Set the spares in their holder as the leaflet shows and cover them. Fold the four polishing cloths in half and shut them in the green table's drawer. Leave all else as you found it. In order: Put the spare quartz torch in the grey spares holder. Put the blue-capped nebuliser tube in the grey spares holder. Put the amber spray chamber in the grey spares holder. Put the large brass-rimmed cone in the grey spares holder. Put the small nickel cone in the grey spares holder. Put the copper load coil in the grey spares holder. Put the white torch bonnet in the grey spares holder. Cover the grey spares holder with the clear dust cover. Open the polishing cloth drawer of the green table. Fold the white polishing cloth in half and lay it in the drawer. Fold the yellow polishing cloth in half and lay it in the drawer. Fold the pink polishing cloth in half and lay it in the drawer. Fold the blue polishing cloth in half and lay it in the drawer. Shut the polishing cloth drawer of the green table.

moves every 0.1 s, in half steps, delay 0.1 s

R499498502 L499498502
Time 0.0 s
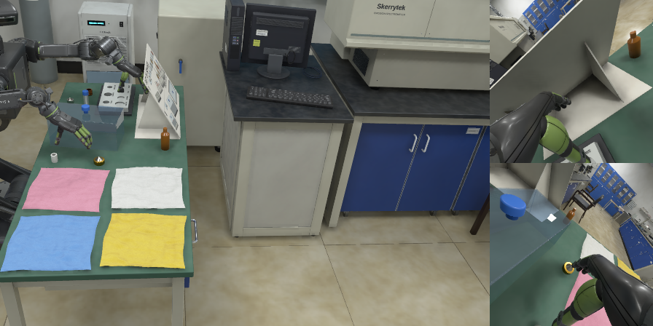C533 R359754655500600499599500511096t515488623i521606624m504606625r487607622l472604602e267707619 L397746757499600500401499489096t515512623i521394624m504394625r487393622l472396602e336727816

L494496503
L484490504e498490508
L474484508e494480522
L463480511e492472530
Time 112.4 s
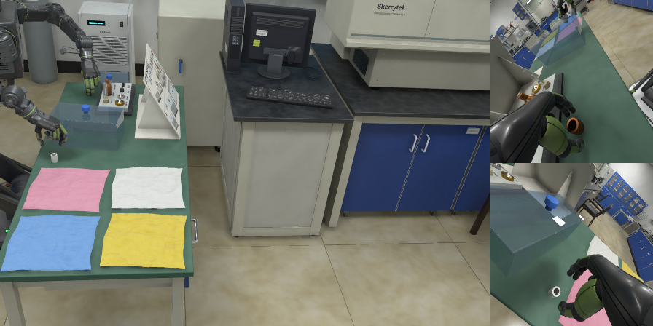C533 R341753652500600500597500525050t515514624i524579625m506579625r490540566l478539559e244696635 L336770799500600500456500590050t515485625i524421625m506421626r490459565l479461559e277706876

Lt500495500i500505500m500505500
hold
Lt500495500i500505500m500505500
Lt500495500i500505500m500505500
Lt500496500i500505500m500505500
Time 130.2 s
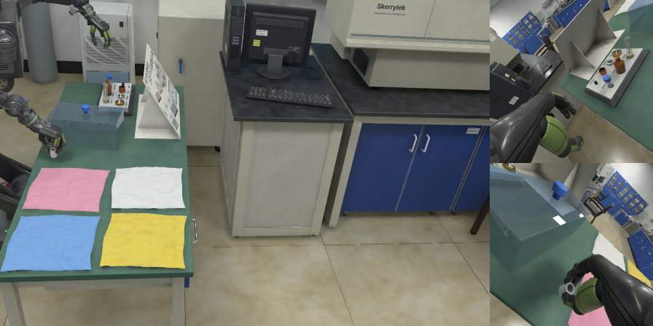C533 R341761654500600500597500524015t516530624i524559625m506561626r490542557l479541552e253680630 L341731849500600499404500528042t515482624i524425625m506424625r490460566l479460559e248687884

R511420504e491464511
R517418510502496501500e492476507
R524420514502494501500t501512497i499494498m499493497r500501500
R531426523500490500500t501510498m500494498
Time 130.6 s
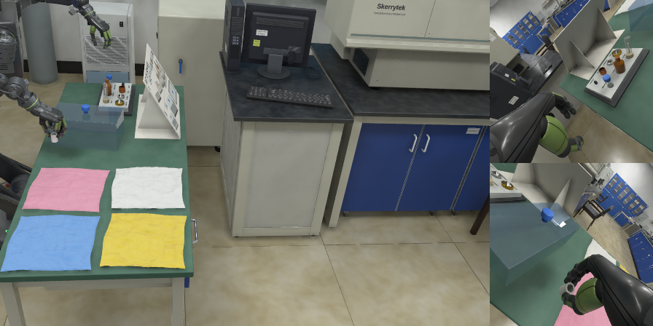C533 R344743655500600500596500526015t516530624i523559626m506561626r490542556l478542551e251672632 L341731849500600499404500528042t515482624i524425625m506424625r490460566l479460559e248687884

R536434533500488500500t501512497m500494497
R544444544502484501500t501511497i499495498m500495498
R549454552502482501500
R549466559500482500500
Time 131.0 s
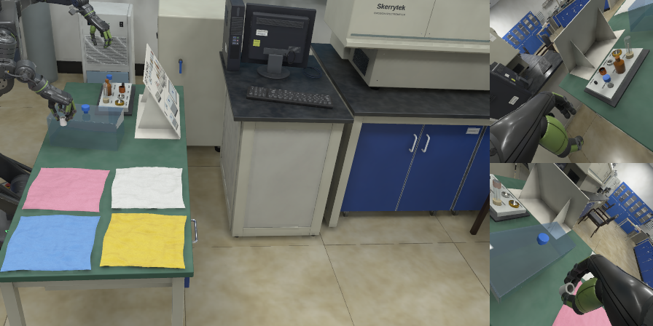C533 R352730663499600500593500536015t516530624i524559625m506561625r490543556l478542551e259670629 L341731849500600499404500528042t515482624i524425625m506424625r490460566l479460559e248687884

R546474564500482500500t500511497
R543478569500482500500e583518481
R541482573501482498500
R537484575503482499500
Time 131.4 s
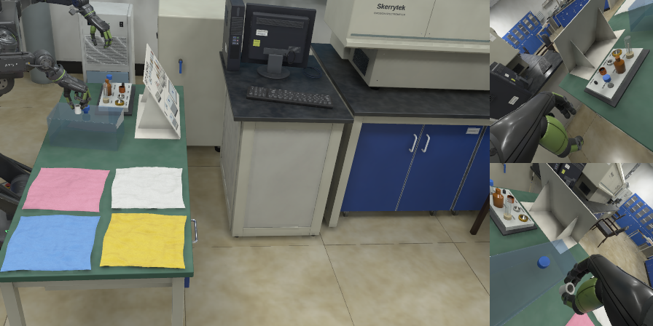C533 R362724677499600500587501549015t515530624i524559625m506561625r490543556l478542551e276671624 L341731849500600499404500528042t515482624i524425625m506424625r490460566l479460559e248687884

R535488576502482501500
R531492578500482500500
R525494580501482498500
R519498583501482498500
